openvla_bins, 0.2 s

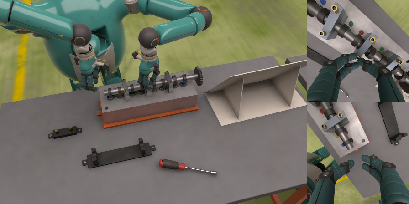R -232 -71 1053, 1 62 78, -21 77 -61, 16, tips 0 -17 145, 12 17 147, -12 17 147. L -15 -73 1104, 0 62 78, 68 -58 45, 0, tips 0 8 145, 12 -11 147, -12 -4 145. Base. Camera 991, -1 -62 -78

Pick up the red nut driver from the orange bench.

128 128 128 128 128 128 34 128 128 128 128 128 128 128 128 128 128 127 128 128 112 108 0 128 131 128 128 124 128 128 127 127 128 128 128
